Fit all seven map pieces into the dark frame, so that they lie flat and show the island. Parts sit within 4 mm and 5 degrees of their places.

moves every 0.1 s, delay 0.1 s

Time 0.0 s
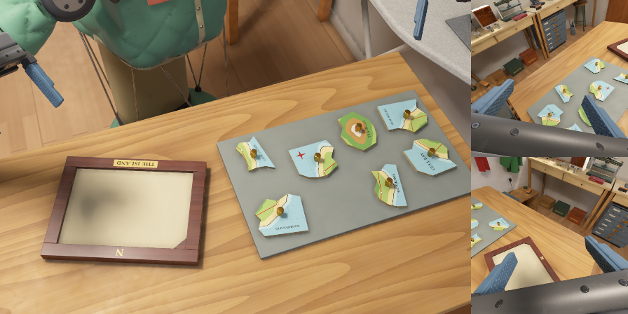C556 R423654365564548440451464420110e309724394 L595661417478546414419540542110e636695572

R500499501 L500499501
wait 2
R502499501500499500500
R503500501
R505501500501498500500e503500497
R506502500501497501500e505501495
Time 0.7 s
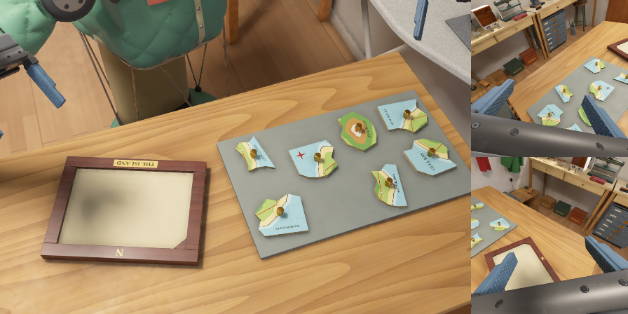C556 R425655365564548441453465419110e309724393 L595661417478546414419540542110e636695572

R508502499501496501500e505500495
R509503499501496501500e505500495
R510503499502496501500e506500494
R512504499502495501500e507500493
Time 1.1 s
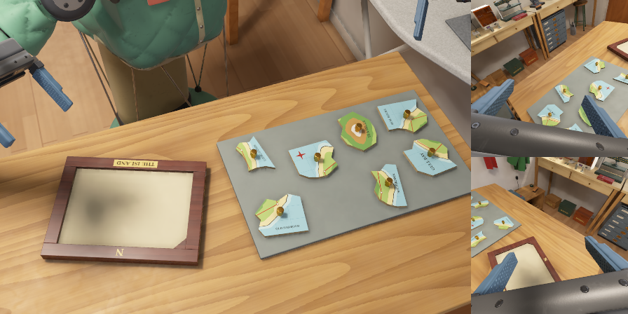C556 R428656364567550445457465417110e311725391 L595661417478547414419540542110e636695572

R514504499502494501500e507500493
R515505499502494501500e508501492
R517504499502494501500e510501490
R518505499502493501500e509500491
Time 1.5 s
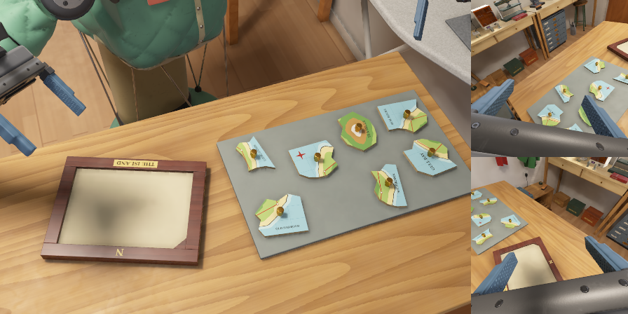C556 R434658363570553452465467412110e315725388 L595661417478546414419540542110e636695572

R520506499502492501500e511500490
R521507500503492501500e513500489
R522507500503491501500e513500489
R524506501502491502500e515498487
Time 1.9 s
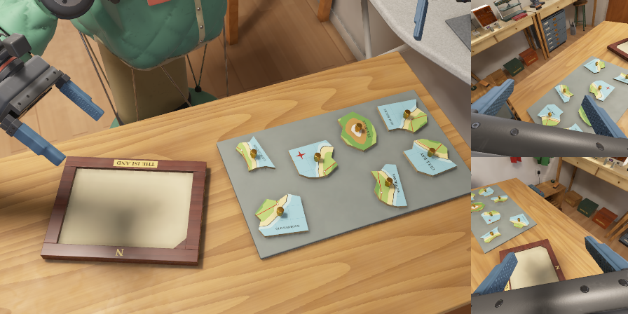C556 R443662362574556462475470408110e319725384 L595661417478547414419540542110e636695572

R525507502502491502500
R526507502502490502500
R527508502503490502500
R529508503503490502500e518497485
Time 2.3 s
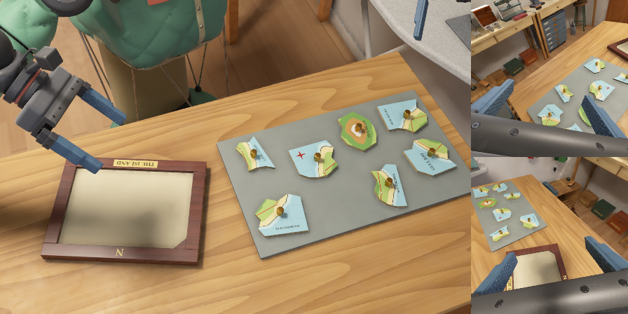C556 R455666362576560477491474404110e327723378 L595661417478547414419540542110e636695572

R529507504502490502500e518495485
R530508506502489502500e519494485
R530508506502489502500e521495485
R530508506502489502500e521493485
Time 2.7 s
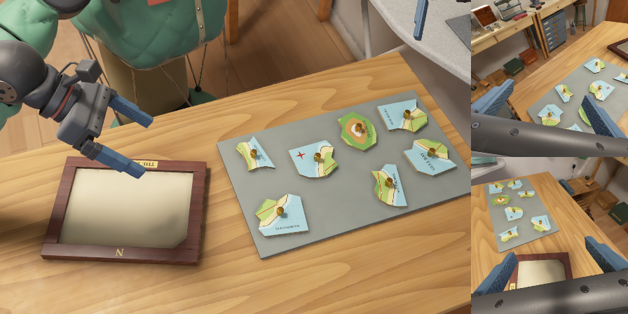C556 R468670364577563490507477403110e334720372 L595661417478546414419540542110e636695572

R531509507502489503500e522492484
R530509507502490503500e521491485
R531509508502490503500e522489485
R529510508502490503500e521488486
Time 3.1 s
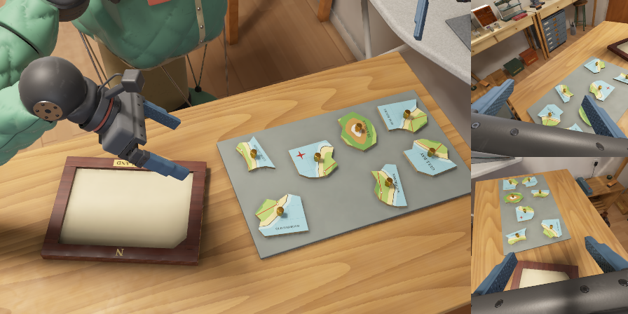C556 R479674366575566502521480404110e340717367 L595661417478546414419540542110e636695572

R529511509501490503500e522487486
R528511508501490503500e521486487
R528511509501490504500e520484487
R526511508501491504500e519483488
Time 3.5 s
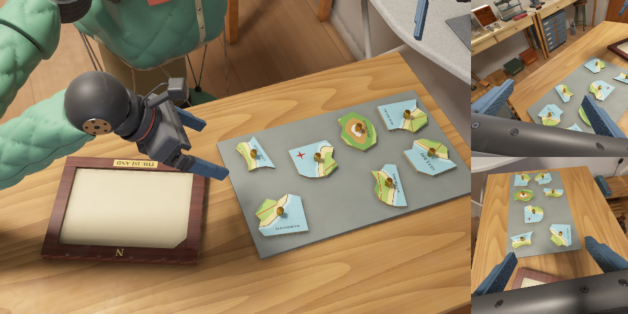C556 R494680370569571516537484409110e350708361 L595661417478546414419540542110e636695572

R524511508501492504500e521483488
R523512507501492504500e519482489
R521513505500493504500e517481491 L499498501
R520513504500494504500e516479492
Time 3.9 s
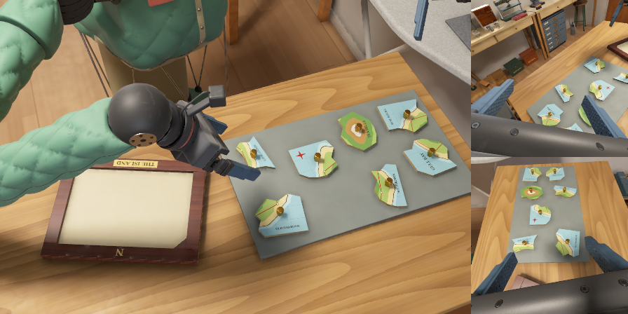C556 R504685372562574524549487413110e357700356 L595661417478546414419540542110e636695572

R518513505500494504500e517480492
R516513503500494504500e518481492
R515513501500495504500e515479494 Le501505495
R513513500500496504500e515478494 Le500501495
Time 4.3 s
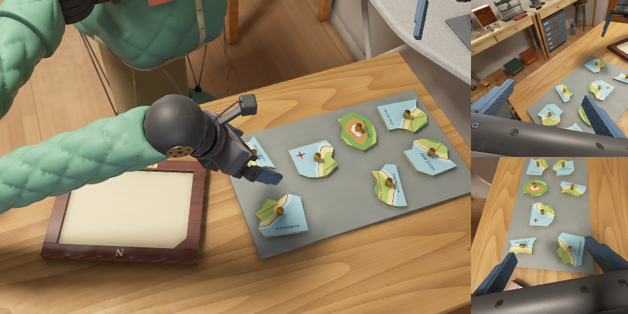C556 R511692373555578529556491418110e362691354 L595662417478547414419540542110e636696572

R511511500500496504500e514476495
R509514499500496504500e514480496 Le500504495
R508511496499497504500e513479496 Le501503495
R506512495499498504500e512478498
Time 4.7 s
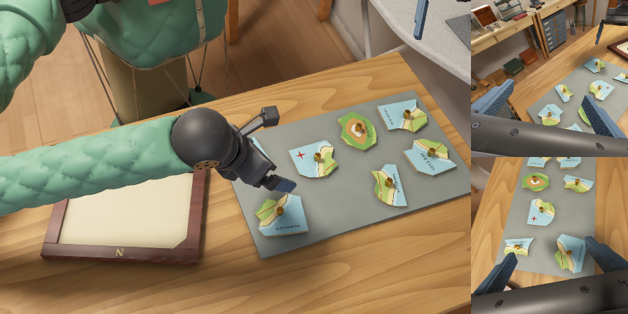C556 R516697372549581532561495421110e366680352 L595661418478546414419540542110e636695572

R505512494499498504500e511480498 Le501503497
R504509493499498504500e511480498
R502509494499499503500e510480499
R500510493499500503500e510486499
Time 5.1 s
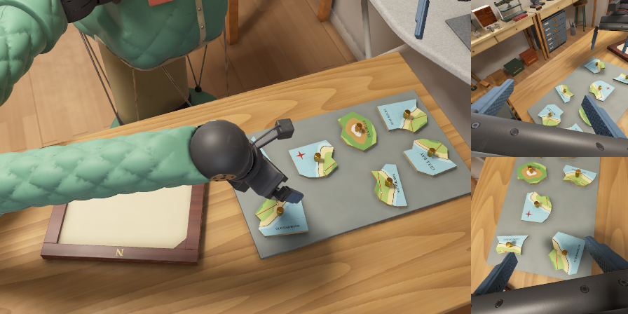C556 R518703370543584532563497423110e369671352 L595661418478546414419540542110e636695572

R500508491499500503500e510486499
R500507491499499503500e508483500
R499507492499499503500e509486500
R498505492499500502500e509489500
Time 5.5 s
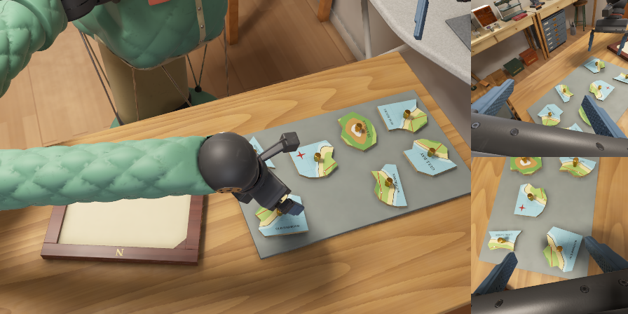C556 R519706366539586532564499423110e371664353 L595662418478546414419540542110e636695572

R498504492499500502500e507488500
R497504493499500502500e507490500
R497503494499500502500e507491500
R497502494e507493500
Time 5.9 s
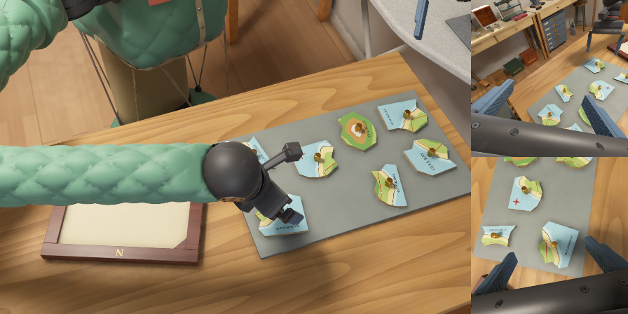C556 R518709363536588531564500423110e372659353 L595661418478546414419540542110e636695572

R498501495499501501500e506494500
R498501496e505494500
R498501497
R498500498
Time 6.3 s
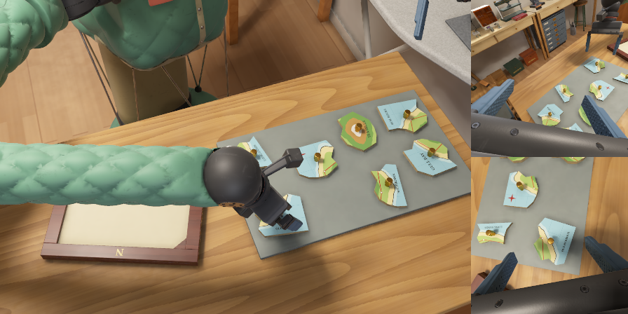C556 R518709361536589530563500423110e372656354 L595661418478546414419540542110e636695572

hold
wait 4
R497498501
R497497501
hold
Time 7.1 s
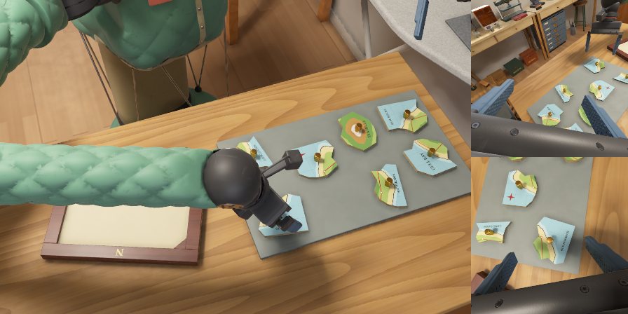C556 R517710361536589530564500423110e371656354 L595661418478546414419540542110e636695572

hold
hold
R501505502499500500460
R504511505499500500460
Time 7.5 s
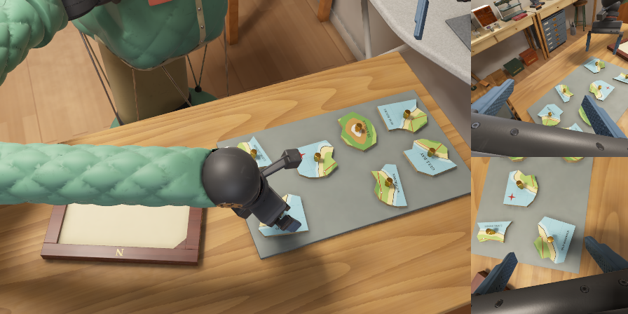C556 R517709361536589529563500423110e371656354 L595661418478546414419540542110e636695572

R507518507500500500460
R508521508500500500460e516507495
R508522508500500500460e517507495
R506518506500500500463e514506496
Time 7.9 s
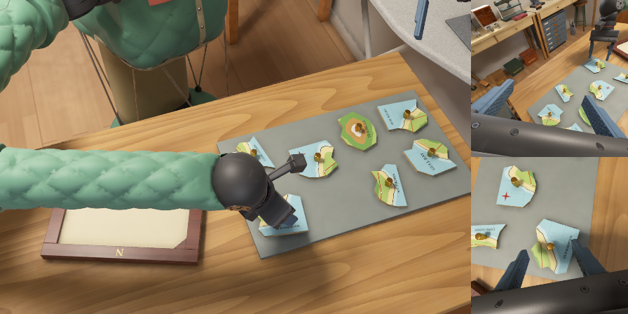C556 R521718363535589529564500423059e375658353 L595661418478546414419540542110e636695572

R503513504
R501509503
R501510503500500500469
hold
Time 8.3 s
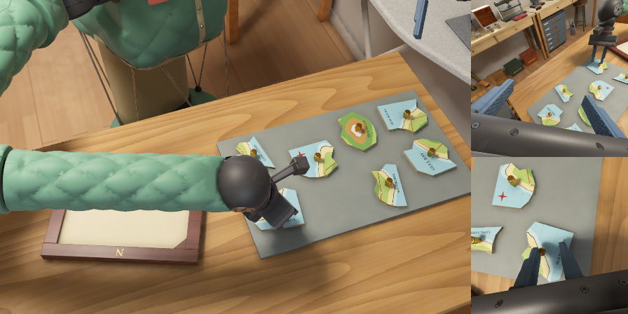C556 R522720365535589529564500423022e377659352 L595661418478546414419540542110e636694572

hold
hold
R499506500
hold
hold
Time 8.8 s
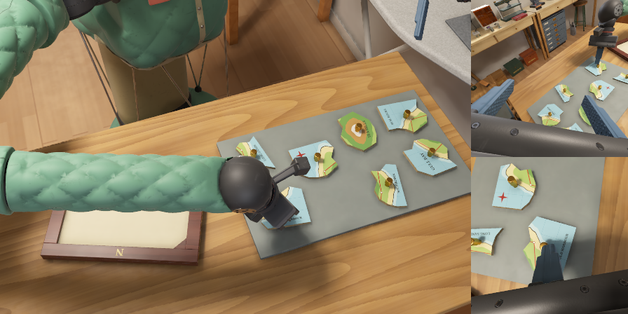C556 R523721365536588530564500423000e377659352 L595661418478546414419540542110e636695572

hold
R499499500
R499492500499500501532
R497482500
R494475501
R491481502
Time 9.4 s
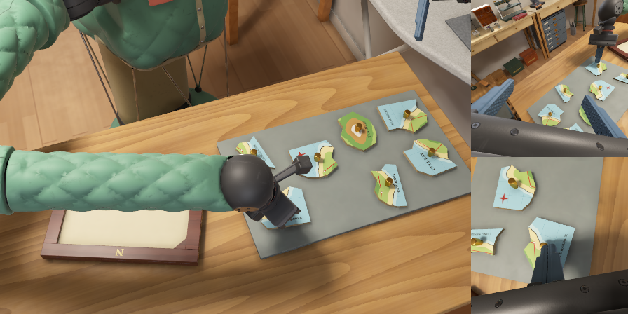C556 R522717365535589530564501423021e376657353 L595662417478546414419540542110e636695572

R489492502
hold
hold
R499499500
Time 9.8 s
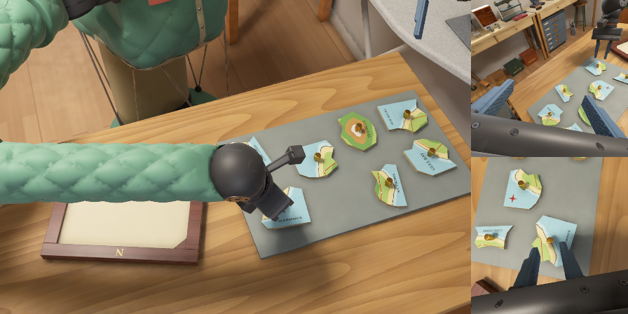C556 R519714365535589529564500423032e374657353 L595661418478546414419540542110e636695572

hold
hold
hold
R502505504
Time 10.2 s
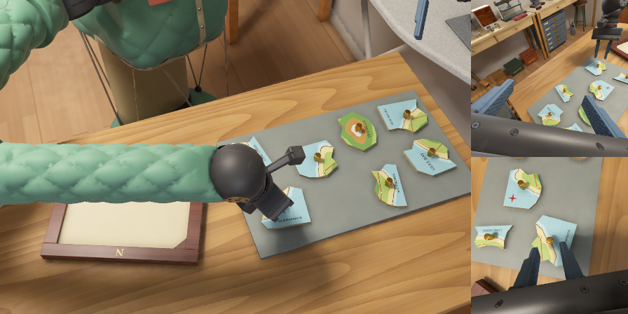C556 R519714365535589529564500423032e374657353 L595661418478546414419540542110e636695572

R506511507e513502497
R509516509
R509517508499500499500
R506515506
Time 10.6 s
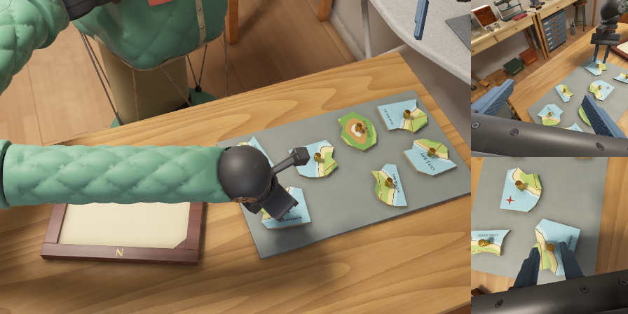C556 R522719368535589529564500423032e376657353 L595661418478546414419540542110e636695572

R502509504
R500503502
hold
hold
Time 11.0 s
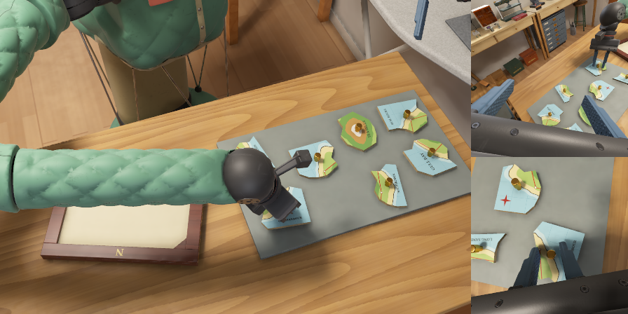C556 R524723369535589529564499423032e378659352 L595661418478546414419540542110e636695572

R499499500500500500468
hold
hold
hold
hold
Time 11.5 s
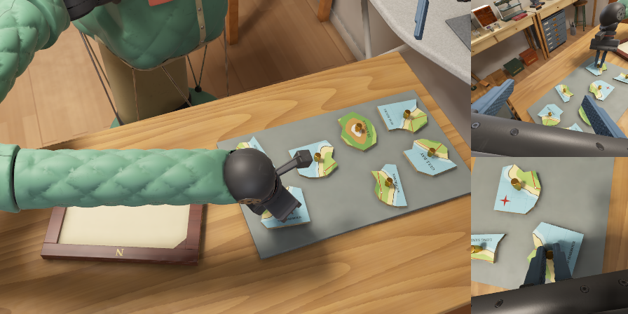C556 R524723369535589529564499423013e379659352 L595661418478546414419540542110e636695572

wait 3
R497489500500502500500 L498490500
R495480500500505500500 L498481500
R488473501500512500500 L498469501
R481473501500520500500e477482509 L498461501
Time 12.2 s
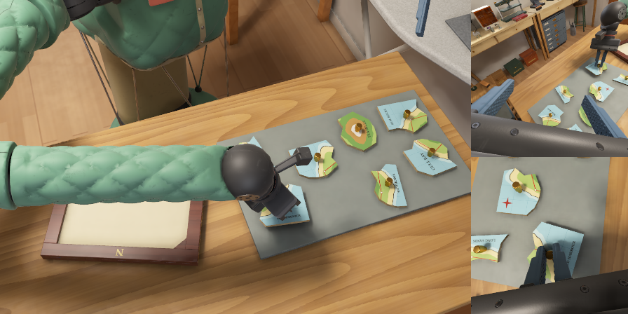C556 R523719369536589528561500421012e377657353 L595658417478546414419540542110e636694570

R475478501500527500500 L498454501
R472484501500530500500 L498450500
R471490500500531500500 L498448500
R471494500500531500500 L499449499e501479472
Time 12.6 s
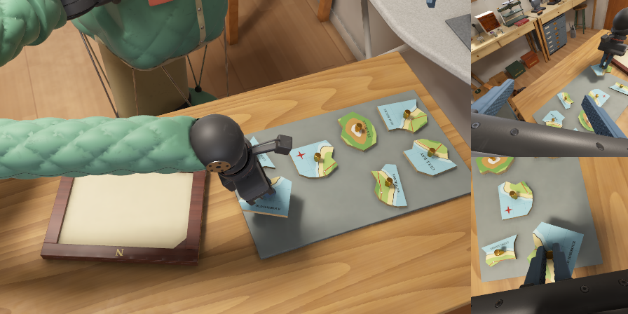C556 R513710369544589511525499403012e361649359 L595638418478546414419540542110e637686560

R470496500500531500500e476491511 L499453500
R469497501500531500500e479490511 L499459501
R469497501500531500500 L499469501
R470500502500531501500 L499481501
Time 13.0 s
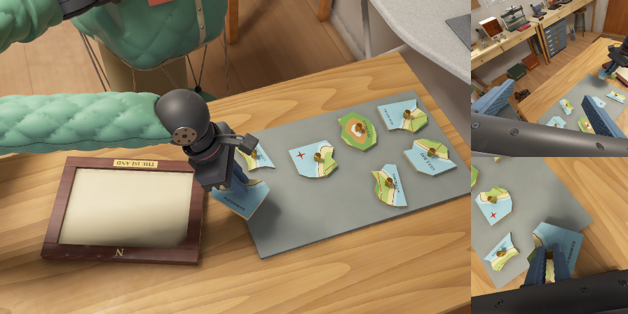C556 R500709369545589491481500402012e350646364 L595620418478547414419540542110e637678553

R469499501500532500500 L499489500
R469499501500532500500
R468499502500531500500e493494506 L499498501
R468498502500531501500
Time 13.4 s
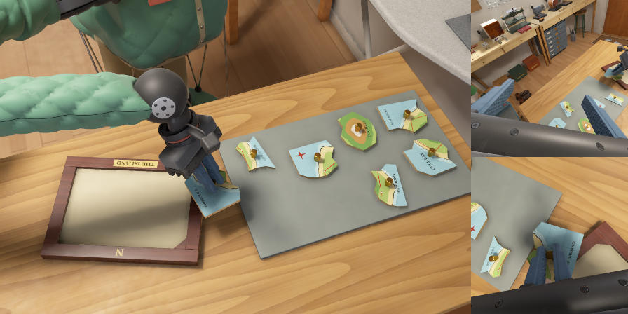C556 R489709369538589474444500417012e344646367 L595617417478547414419540542110e637676551

R468498502500531501500
R468499502500532501500
R468499503500532500500e500497501
R467499503500532500500e500494502
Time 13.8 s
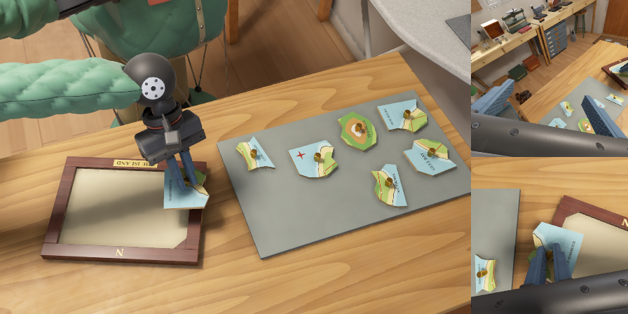C556 R476709370522589460413499450012e341644369 L595616418478546414419540542110e637676551

R467499504500531501500e501495501
R466499504500532501500e501496501
R467499505500531501500e500498500
R467498505501531500500e499498502
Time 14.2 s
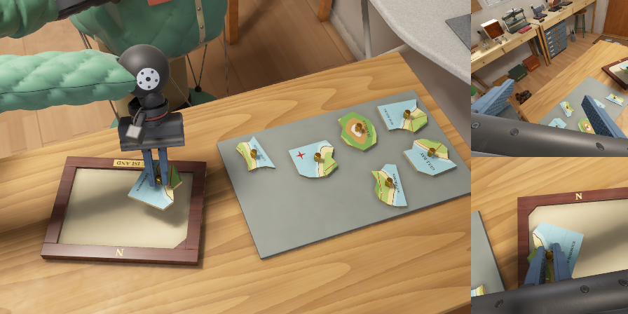C556 R462709371503589454400500494012e339643371 L595616418478546414419540542110e637676551

R467499506501531500500
R467499506500531501500 L499499501
R467499506500532501500
R468499506501532501500e494503502
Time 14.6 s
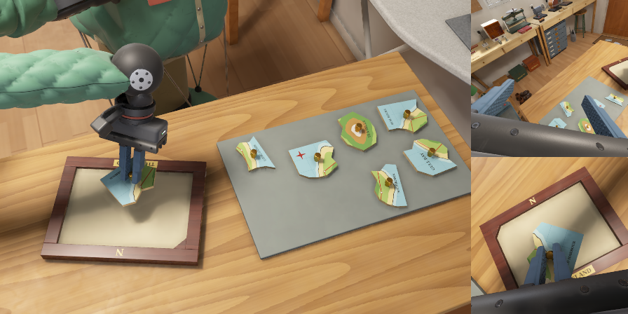C556 R447709373480589459409500542012e335644373 L595616418478546414419540542110e637676551

R468500507501531500500e492504504
R469502507500531500500e490507504
R471508507500528501500e490512502
R475513506501524501500e491513502
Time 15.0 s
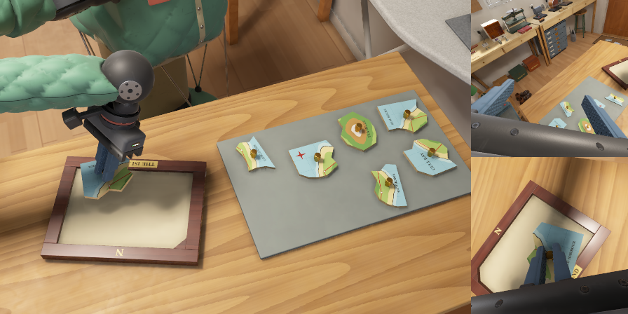C556 R436710375466589470433500574012e330646375 L595616417478546414419540542110e637676551

R484516505501516500500e495510500
R492515503500508500500
R497508502500503500500
R499502501
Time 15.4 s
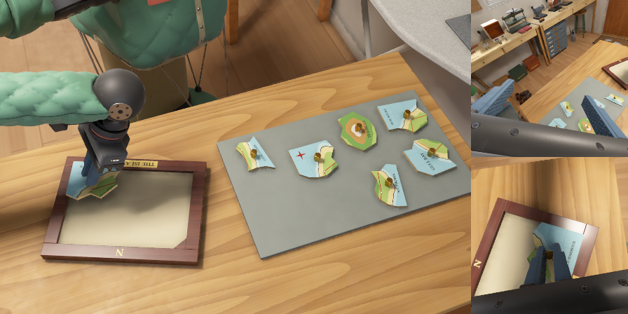C556 R429716377459589480454499589012e327651376 L595616417478546414419540542110e637676551

hold
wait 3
R500499501 L499498502
L499497502
hold
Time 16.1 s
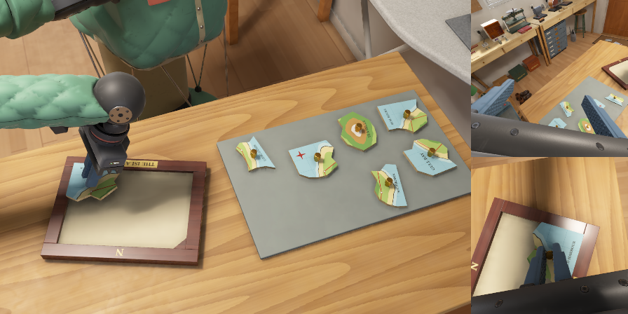C556 R429717377459589480454499589012e326651376 L595616418478546414419540542110e637676551

hold
hold
R501502501
R502506501
R501507501
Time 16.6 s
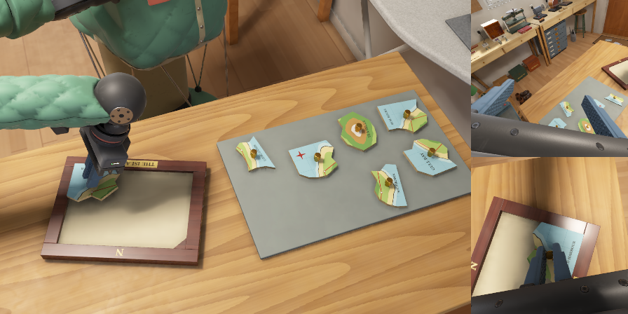C556 R429718377459589480454499589012e327651376 L595616418478546414419540542110e637676551

R500506501
R499504501
R499502501
R499501502
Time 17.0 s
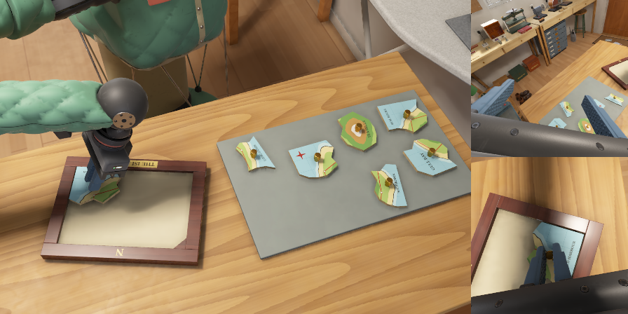C556 R429721377459589480454499589012e328652375 L595616418478546414419540542110e637676551

R498500503 L499499502
R497500503
R497500503
hold
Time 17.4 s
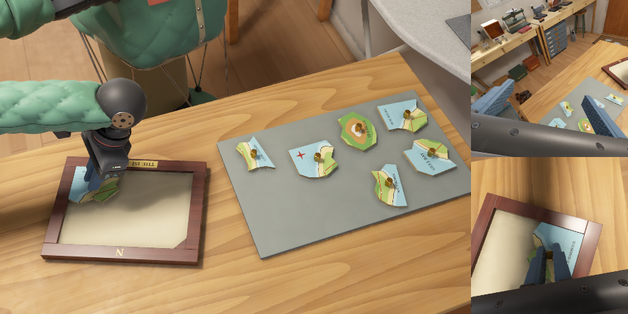C556 R428722378459589480454499589012e327653375 L595616418478546414419540542110e637676551

hold
R499499502500500500520
hold
hold
hold
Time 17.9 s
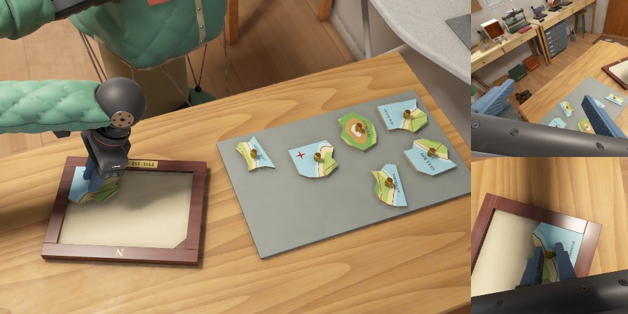C556 R428722378459589480454499589031e327653375 L595616418478546414419540542110e637676551

R500498500
R502490500
R505480501
R515472503499497501500e519475494
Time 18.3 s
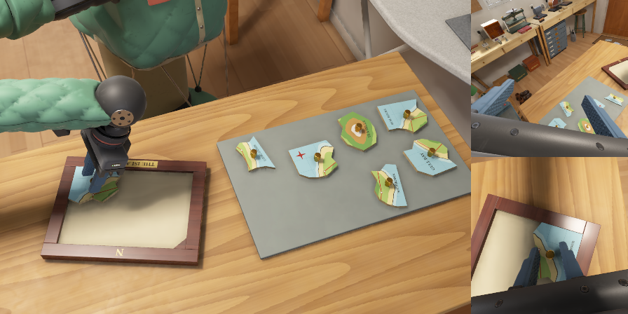C556 R429718378460589480454499589032e327652375 L595616418478547414419540542110e637676551

R526469505499493501500
R540473507499490501500
R549482508500488501500e558464481
R555491508500487501500e567465481
